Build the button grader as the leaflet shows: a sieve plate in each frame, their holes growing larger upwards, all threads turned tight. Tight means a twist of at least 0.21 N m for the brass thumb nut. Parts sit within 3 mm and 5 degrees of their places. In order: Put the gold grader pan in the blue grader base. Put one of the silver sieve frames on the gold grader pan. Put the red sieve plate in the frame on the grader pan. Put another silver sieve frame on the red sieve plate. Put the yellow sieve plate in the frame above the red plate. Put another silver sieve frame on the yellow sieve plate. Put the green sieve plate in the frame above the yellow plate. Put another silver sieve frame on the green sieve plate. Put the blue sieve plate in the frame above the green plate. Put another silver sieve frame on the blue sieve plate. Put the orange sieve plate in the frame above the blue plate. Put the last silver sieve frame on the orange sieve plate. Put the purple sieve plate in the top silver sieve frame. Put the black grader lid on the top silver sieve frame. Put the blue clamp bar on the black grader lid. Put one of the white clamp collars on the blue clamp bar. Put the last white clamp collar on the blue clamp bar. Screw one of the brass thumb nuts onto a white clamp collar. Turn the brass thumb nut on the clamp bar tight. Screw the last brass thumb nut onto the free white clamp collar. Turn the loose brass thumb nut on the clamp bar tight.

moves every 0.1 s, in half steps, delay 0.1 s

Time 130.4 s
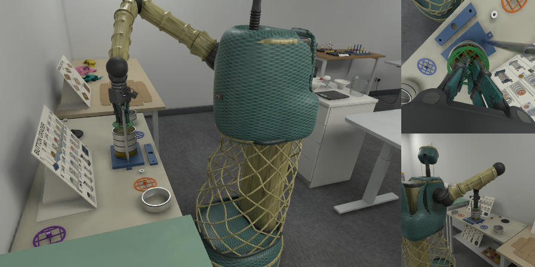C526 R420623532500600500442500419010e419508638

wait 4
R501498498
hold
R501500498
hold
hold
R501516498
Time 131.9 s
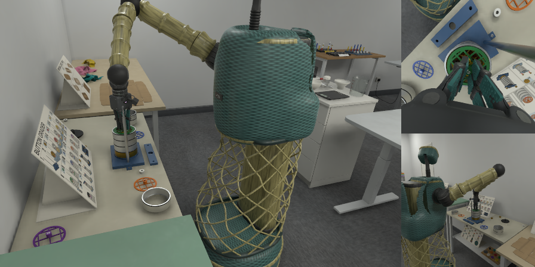C526 R420633532500600500442500419010e416511634

R501526498
R501518498
R500508500
hold
hold
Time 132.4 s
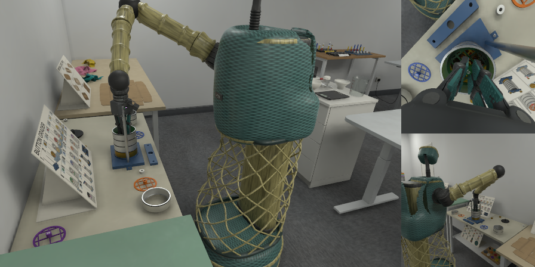C526 R420637532500600500442500419010e415513632

hold
R501500498500500500510
R501500498500500500506
hold
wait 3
R500474500500500500525
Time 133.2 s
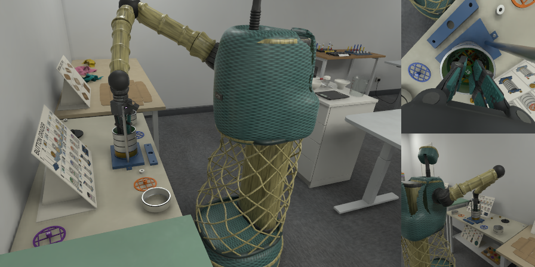C526 R420637532500600500442500419017e415513632

R500446500
R500416500
R501398498
R501388498
R500386497
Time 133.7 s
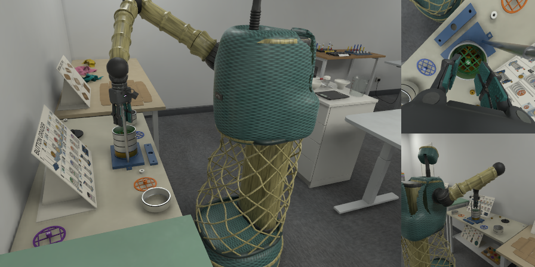C526 R420621532500600500442500419042e420506638

R498386499
R498390506
R493406530
R487430562
R481468591
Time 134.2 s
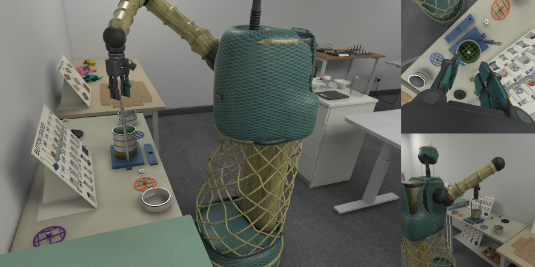C526 R419592535499600500442500419042e429497649

R476502606
R476522608
R478528607
R478530607
R478530607
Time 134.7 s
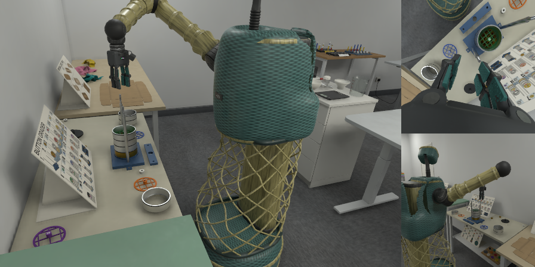C526 R414590561500600499442499419042e438509677

R478532610
R476532608
R478534607
R477538604
R479544603
